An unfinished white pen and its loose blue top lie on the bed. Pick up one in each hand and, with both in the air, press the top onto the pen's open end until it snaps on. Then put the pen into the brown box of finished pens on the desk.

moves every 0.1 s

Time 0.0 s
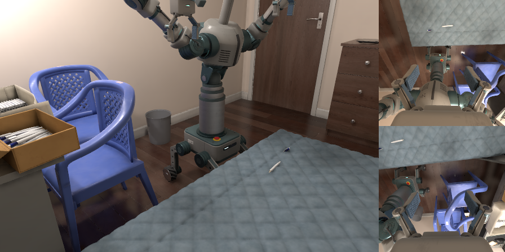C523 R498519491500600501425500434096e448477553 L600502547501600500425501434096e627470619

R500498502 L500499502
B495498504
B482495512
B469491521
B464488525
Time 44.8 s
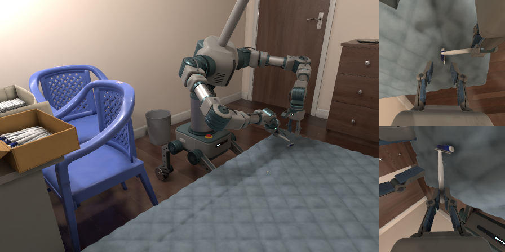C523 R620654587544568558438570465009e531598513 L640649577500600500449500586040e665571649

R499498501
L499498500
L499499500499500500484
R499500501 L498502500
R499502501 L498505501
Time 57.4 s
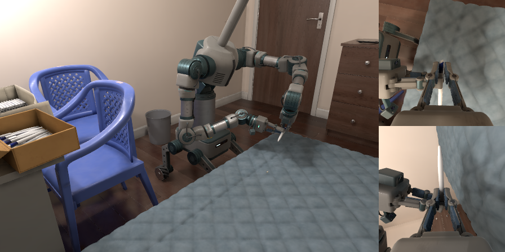C523 R616639559585519451491597522009e494646571 L624636563512587549585516450013e644564608

L503498504
hold
hold
L501499502
L501499501500501499528
L500499500
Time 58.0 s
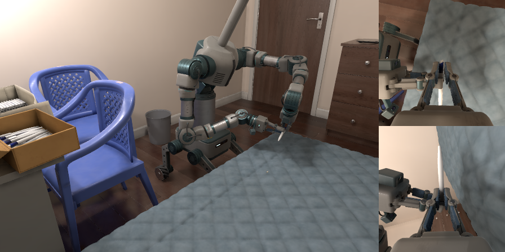C523 R616639559585518451492597522009e494646571 L624636564512587549585516450015e644564609

L499499499
L498499499500500500500
L499497500
L502489501
L505481503e502484502
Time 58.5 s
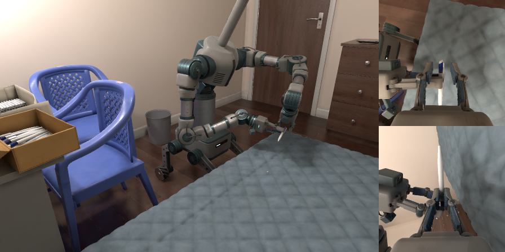C523 R616639559585518451492597522009e494646571 L624634563512587549585516450041e644563608

L511477512e508475508
L517478520e515479517
L518484523e517488520
L515489522
L509495514
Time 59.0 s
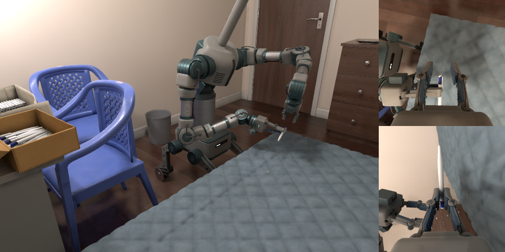C523 R616639559585518451492597522009e494646571 L631625573512587548585516450041e651553618

hold
L500498501
hold
hold
hold
R490493492501498505500 L504492505
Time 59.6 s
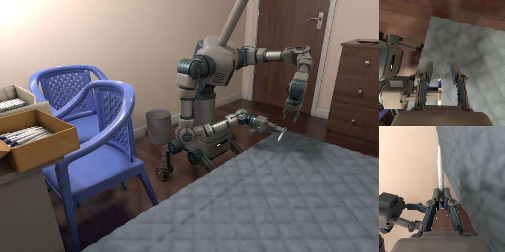C523 R616639559585518451492597522009e494646571 L632625574512587549585516450041e652553619

R480488482503496510500e489492466 L508486510
R474484476504494513500e486486451 L511481513
R471482473505493515500e487480446 L511481513e506484513
R471480473505493517500e491475443 L510483511e502480509
R473479474505493519500e496470444 L507486508e501486506
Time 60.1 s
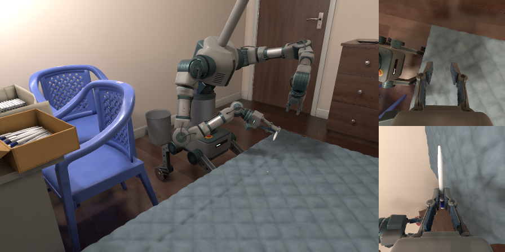C523 R603631546583541462466591525009e488638547 L637617580512587548585516450041e655545626

R476478474505492520500e501467447 L505492506
R477477475506491520500e504465450 L502495504
R477477476506491520500e507464454
R478476477506491521500e509463459 L500498500
R478476477506492521500e510463465
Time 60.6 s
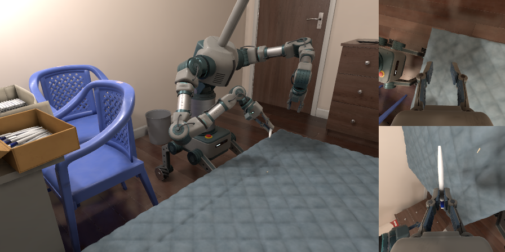C523 R591620532566572479432570523009e490620522 L639615581512587549585516450041e655543628

R479476478506492520500
R483480482505493516500
R488484487504495512500
R493491494502497507500
hold
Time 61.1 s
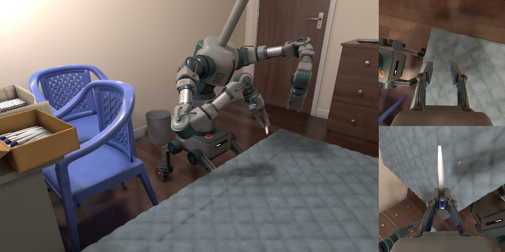C523 R584612523547588491414548518009e494607512 L639615581512586549585516450041e655543627

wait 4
R500498501 L500499502
R500498502
hold
hold
hold
R500496501 L501496501
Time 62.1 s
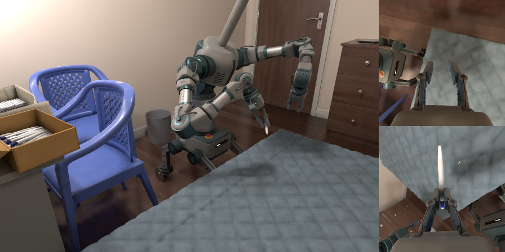C523 R584612523547588490414548518009e494607512 L639615581512587549585516450041e655543628

R500491501499500500500e502496502 L501492501e500501500
R500485501e502492505 L500486501499500499500e499499502
R500480501e501487506 L499480502e497494502
R500477502e501483506 L500477502e495490502
R500473501499500500500e502480506 L500474501e494487503
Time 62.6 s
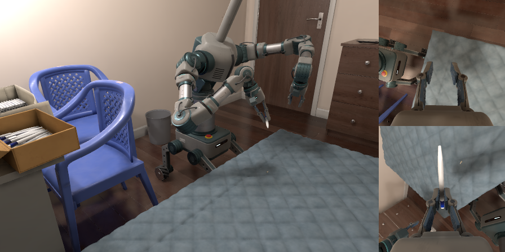C523 R584604523547587490414549517009e495601514 L639607581513587548585515450041e654539630

R500470501e502479506 L500471501499500500500e494485502
R499472501e501478506 L500473501e493484502
R500476502e499479507 L500477501e492484501
R500477501e499479507 L499477502e492484500
R500476501e499478506 L500477502e492483500
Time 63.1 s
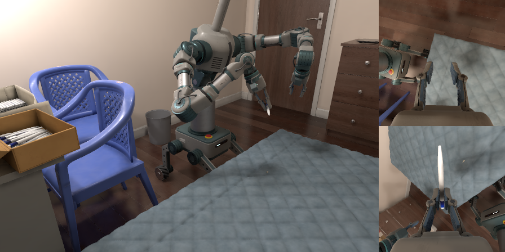C523 R584590523548587489414549517009e495588517 L639593581513587548585515450041e651529632

R500476501e499478506 L500477501e492483500
R500477501e499479506 L500478501e491483499
R500477502e500479506 L499477501e492483500
R500477502e500479506 L500477501e492483500
R500477501e499479506 L500478502e492483500
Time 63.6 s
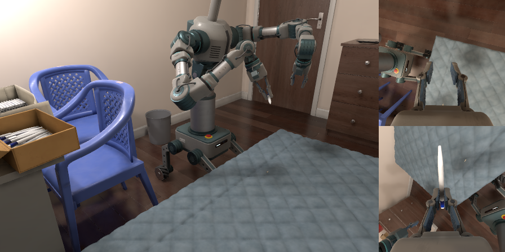C523 R584578523548587489415549517009e495576520 L639581581513587548585515450041e647518633

R500479501e499479506 L500479502e492483499
R500479501e499480506 L500480501500500500500e492484499
R500478502e500480506 L500479501e492484498
R500477501e501480506 L499478501e492484499
R500478501e502480506 L500478501500500500500e493484499
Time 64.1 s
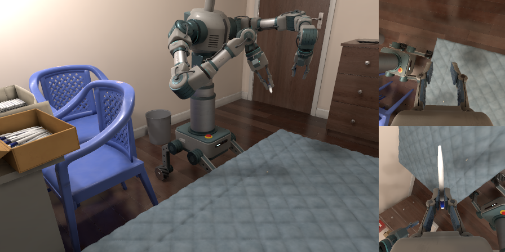C523 R584567523548587489415549517009e494565523 L639570581513587548585515450041e643508633

R500480502501500500500e501481506 L500480502e493485499
R500481501e501482506 L500482502e493486499
R500484501e501484507 L500484501e493487498
R500488502e501487507 L500488501500500501500e494491498
R500493502500500501500e502494506 Le496497498
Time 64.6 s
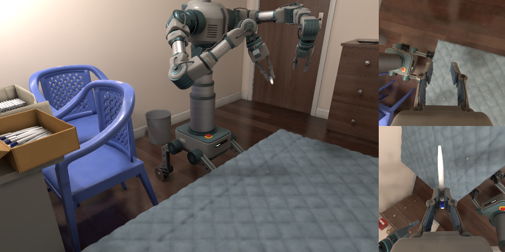C523 R584559523548587490414549518009e493556527 L639561581512587549585516450041e640500634

R500497501e503500503
hold
hold
hold
hold
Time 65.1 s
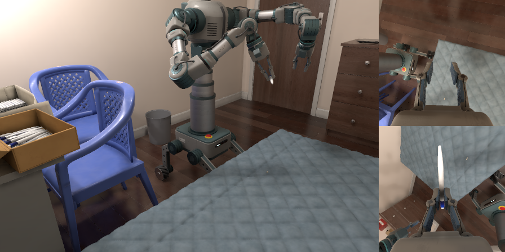C523 R584559523547588490414548518009e494555527 L639561581512587548585516450041e640500634

B500498500
R500498501 B500489500
B500475500
B500460500
B500449500
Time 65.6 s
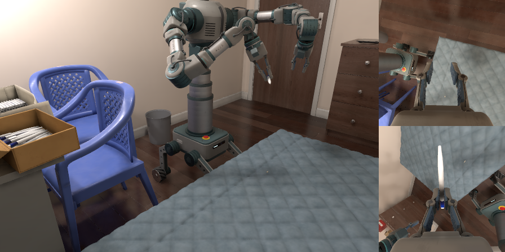C523 R579558518546588489414547517009e486555521 L634562576511587548585516450041e633500626

B500443500
B501444500
B501451500
L503499504500500500500 B500461500
B500475500
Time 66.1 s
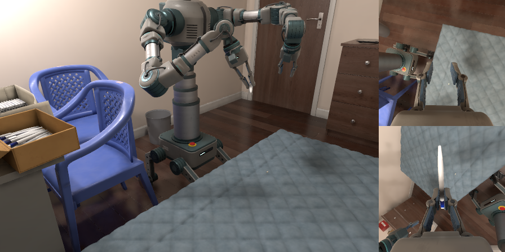C523 R557559495547588491414548518009e467555500 L612561553513586549585516450041e614500607

B500490500
hold
L505500506
hold
hold
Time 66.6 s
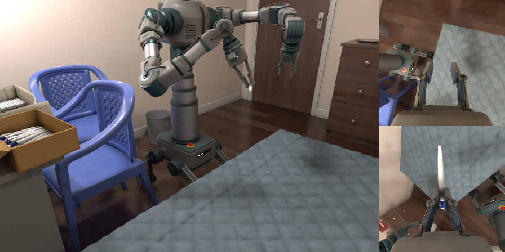C523 R558558496547588490414548517009e467555499 L612561554512587548585516450041e613500606

hold
hold
hold
hold
hold
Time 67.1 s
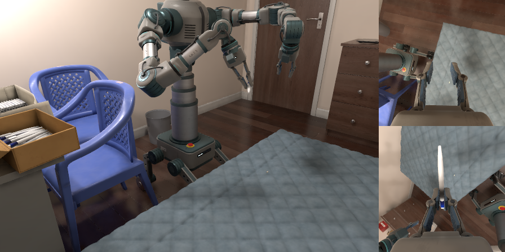C523 R556559494547588490414548518009e465555498 L611561552512586549585516450041e612500605

R486497495500501501500 B500500500
R471497487501502502500
R459497481502503503500
R453497478502504504500e456481493
R452496477502504504500e452476493
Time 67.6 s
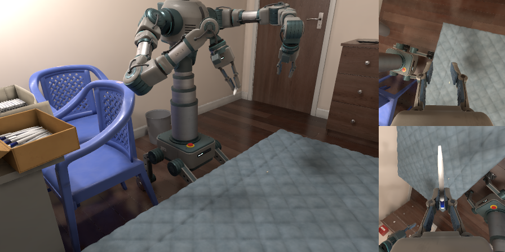C523 R540558486543590490413544522009e450551496 L611561552512586549585516450041e612500605

R451495478502504504500
R452496478502504504500
R452496478502504504500
R452496478502504504500
R452496478502504504500
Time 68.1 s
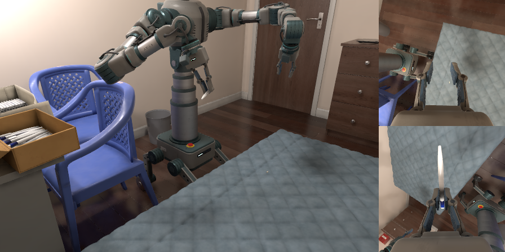C523 R515556472536593490412538530009e427541497 L611561552512586549585516450041e612500605

R451496478502504505500
R451496478502504505500
R451496478502504504500
R451497479502504504500
R451497479502504505500e483489510
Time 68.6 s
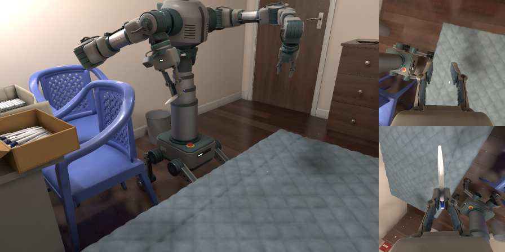C523 R490555458529595491412530537009e409528502 L611561552512586549585516450041e612500605

R451497479502504505500e490498508
R451497479502504505500e494501506 L500499501
R451497480502504505500
R451497480502504505500
R451497480502504505500
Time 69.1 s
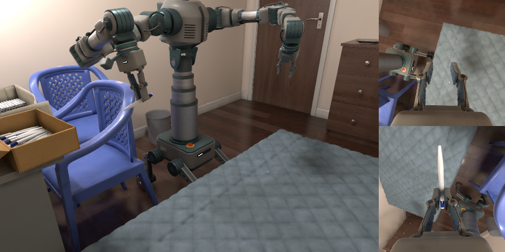C523 R464554443522597493413522544009e405528506 L611561552512586549585516450041e612500605

R451497481502504505500
R451498483502505505500
R450499485502505505500
R449500487502504505500
R448500488502504506500
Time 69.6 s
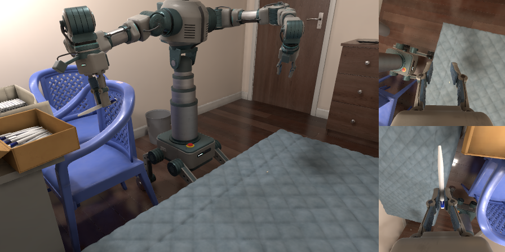C523 R438553432514599495415514551009e403524506 L611561552512586549585516450041e612500605

R448500488502505506500
R448501488502505506500
R450501489502504505500
R456500492501504505500e501461492
R462499494501504505500e504451493
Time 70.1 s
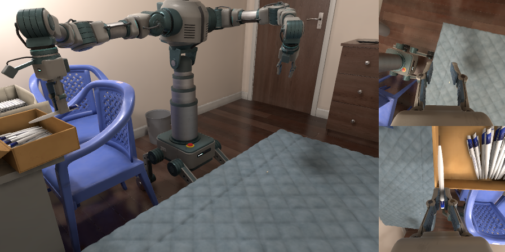C523 R412554422506600499419505558009e403511503 L611561552512586549585516450041e612500605

R464498496501503504500e514450489
R467496496500503503500
R472494495499503503500
R482497498
hold
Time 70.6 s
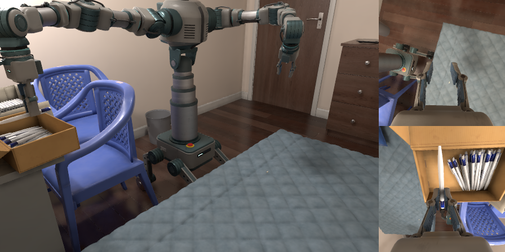C523 R397554417501600500421501562009e413496497 L611561552512586549585516450041e612500605

R500498504
hold
hold
hold
R505512507
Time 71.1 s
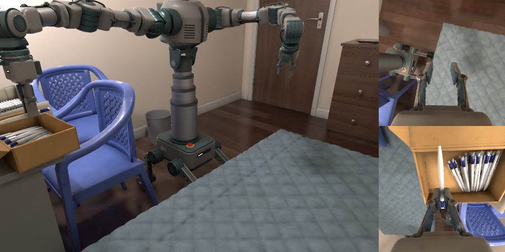C523 R397554417500600500421500562009e413496497 L611561552512586549585516450041e612500605

R509527509501500500500
R508536508
R505537507
R502534505
R501529504
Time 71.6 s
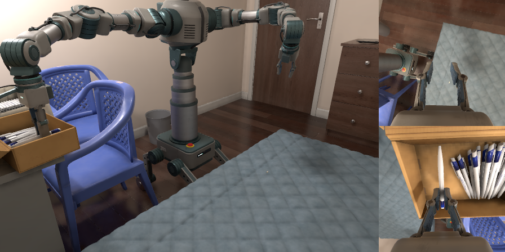C523 R400573419500600501422499562009e412501497 L611561552512586549585516450041e612500605

R501521503
R501513503
R501507504
R500503504
hold
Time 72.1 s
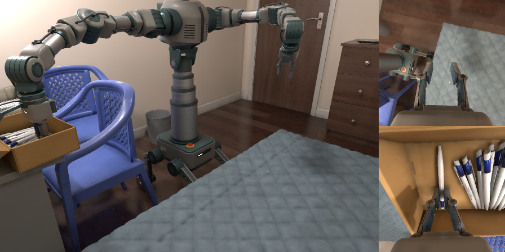C523 R400582419501600501422500562009e415504495 L611561552512586549585516450041e612500605

hold
hold
R501498504500500500513
hold
hold
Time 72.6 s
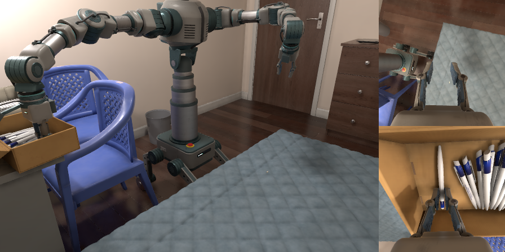C523 R400582419500600501422500562017e415504495 L611561552512586549585516450041e612500605

hold
hold
hold
R501495504
R501487504
R501478504
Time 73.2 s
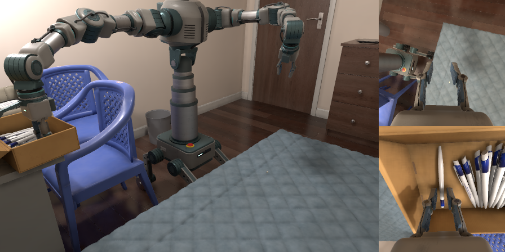C523 R400580419501600501422500562022e414504495 L611561552512586549585516450041e612500605

R501470505
R502466506
R503464506
R503464507
R505464509
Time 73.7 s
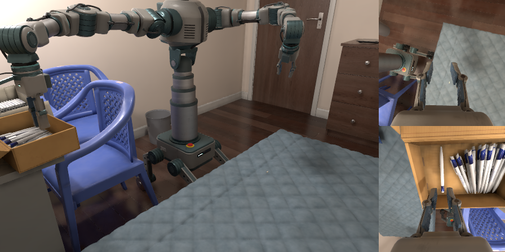C523 R400562419500600500421500562022e408500499 L611561552512586549585516450041e612500605

R507464512501500500500
R509469514
R508477514
R505487510
R502495508501500500500
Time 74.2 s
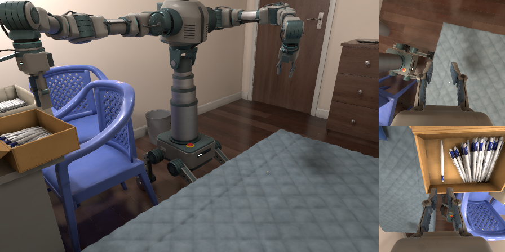C523 R403550423500600500422500562022e404507503 L611561552512586549585516450041e612500605

hold
hold
hold
hold
hold
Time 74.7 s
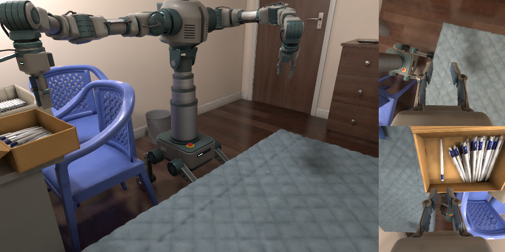C523 R403550423501600501422500562022e404507503 L611561552512586549585516450041e612500605

hold
hold
hold
hold
hold
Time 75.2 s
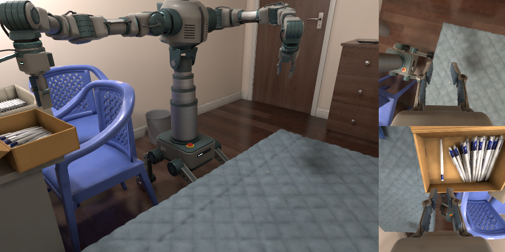C523 R403550423501600501422500562022e404507503 L611561552512586549585516450041e612500605

done
